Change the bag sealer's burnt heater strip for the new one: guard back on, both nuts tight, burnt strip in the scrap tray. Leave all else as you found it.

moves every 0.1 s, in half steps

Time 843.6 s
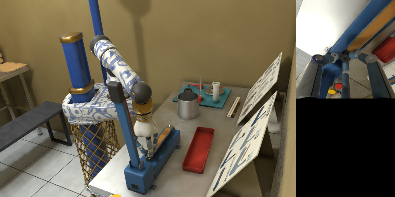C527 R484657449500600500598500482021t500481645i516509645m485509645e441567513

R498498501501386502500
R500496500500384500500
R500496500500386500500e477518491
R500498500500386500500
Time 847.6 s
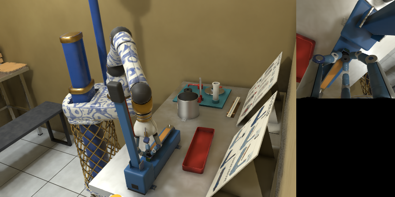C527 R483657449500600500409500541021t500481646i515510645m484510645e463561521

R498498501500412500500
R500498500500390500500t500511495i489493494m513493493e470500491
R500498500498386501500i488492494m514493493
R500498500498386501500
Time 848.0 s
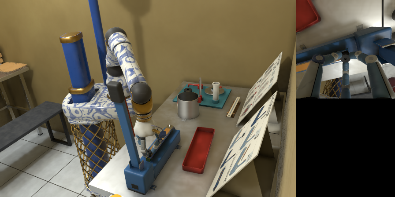C527 R483657449500600500403500474021t500481646i515509645m484509645e458561519

R500498500500386500500
R500498500501386502500e470508489
R500498500500386500500
R500498500500386500500
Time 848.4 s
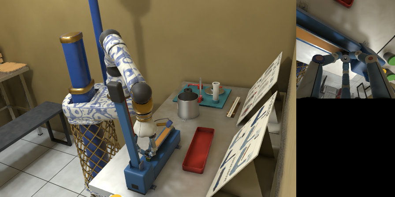C527 R483657449500600500454500411021t500481646i516509645m484510645e453562517

R498498501500386500500
R500498500500386500500
R500498500500386500500
R500498500500386500500e471512490
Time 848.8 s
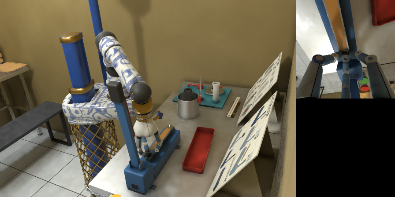C527 R484657449500600500534500406021t500481646i516509645m484510645e448563516

R500498500498384501500
R500498500498386501500
R500498500501386502500i487493493m512491493e475514489
R500498500501386502500
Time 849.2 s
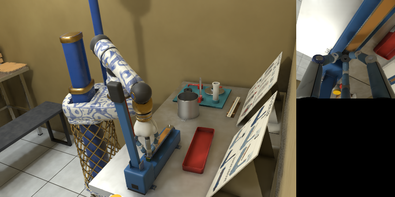C527 R484657449500600500593500462021t500481646i516509645m484510645e443566514

R500498500500386500500
R500498500500386500500e475518492
R500498500500386500500
R500498500500386500500
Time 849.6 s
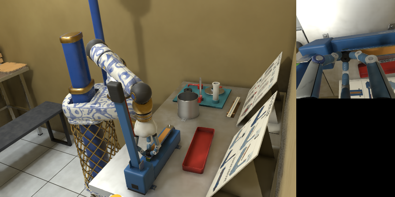C527 R484657449500600501586500552021t500481646i515510645m484509645e438570511

R500498500498386501500
R500498500498386501500e478520489
R500498500500388500500t500508497i491493495m510495495
R502498499500406500500t500503499i497498499m504498499
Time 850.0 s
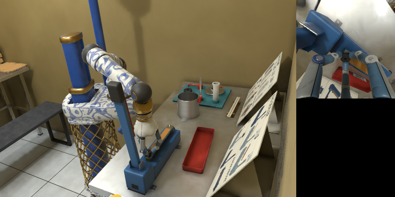C527 R484657449500600500531500595021t500481646i515510645m484509645e434573510

R500498500500434500500t500499500i500501500m499500500
R500498500500504500500i501501500m499500500
R500500500500572500500t500498500i501501500m498500500
R501500502500608500500t500498500i502501500m498501500e514484507
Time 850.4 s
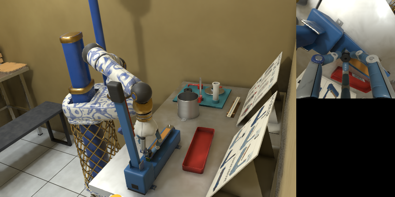C527 R484657449500600500537500593026t500479646i518511646m482510646e434573510

R500500500499616498500t500497500
R500500500499614498500m499501499
R500498500500614500500i502500500m499501500
R500498500502614499500t500499500i502500500m499501500
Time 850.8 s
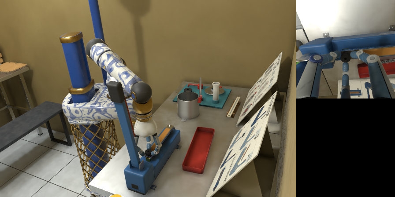C527 R484657449500600500594500535030t500477646i519512646m480511646e438569512

R500498500502616499500t500499500e519488508
R498500501500614500500i502501501m498501501
R498500501500614500500
R500500500500614500500t500499500
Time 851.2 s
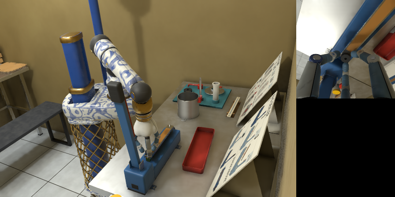C527 R484657449500600500593500464033t500476646i521512647m479512647e442566514

R500498500500614500500
R500500500500614500500e519490508
R500498500499614498500
R500500500499614498500
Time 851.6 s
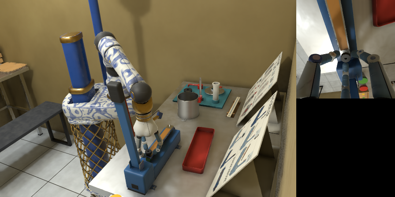C527 R483657449500600500526500404034t500475646i521512647m478512647e447563516

R500500500502614499500
R500500500502614499500
R499498498500614500500e522494508
R500498500500614500500
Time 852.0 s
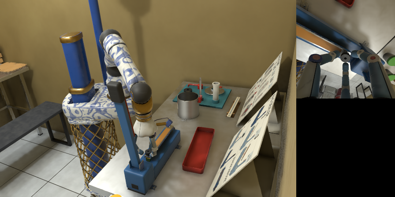C527 R483657449500600500447500415034t500475646i521512647m478512647e453562517

R500500500500614500500
R500500500500614500500
R500500503500614500500
R498500501500612500500e520496509
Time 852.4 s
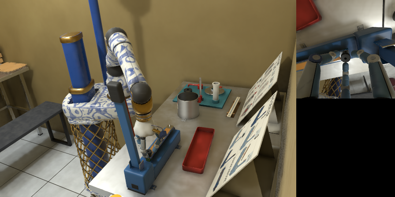C527 R483657449500600501402500483034t500475646i521512647m478512647e459561519

R500500500500610500500t500502500i497498500m503498500
R500500500500594500500t500504500i495497500m505497500
R501498502500574500500
R500498500498542501500t500504501i496498500m504498500
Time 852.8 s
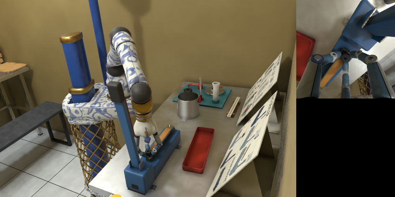C527 R483657449500600501410500543026t500478646i518510647m482510647e463561521

Rt500500501i498499499m502499499
Rt500505498i493496496m508496496
Rt500510495i487493493m514492493
R500500500500492500500t500512494i484491492m516490491
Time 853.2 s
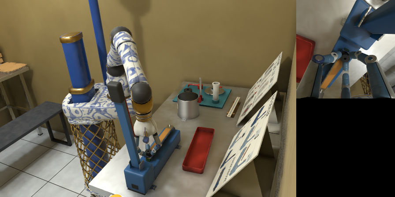C527 R483657449499600500411499545022t500480646i515509646m484510646e463561521

R500498500500454500500t500509496i488493494m513492493
R500498500500412500500t500507497i491494496m511493495
R500498500500390500500t500508496i491493495m511493494e470502491
R501498502500384500500t500510495i489492494m513492493
